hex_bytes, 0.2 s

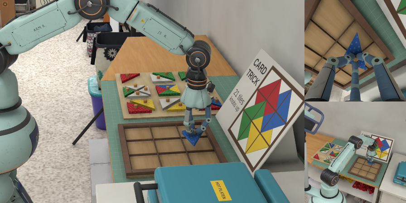R 146 760 1432, 0 100 1, 40 1 -92, 7, tips 0 -10 146, 11 6 147, -11 6 147. Base. Camera 842, 1 42 91, 100 -2 0

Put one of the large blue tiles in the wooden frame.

7DD9A88488027E8A0CFFF800800800800800800800800800800800800
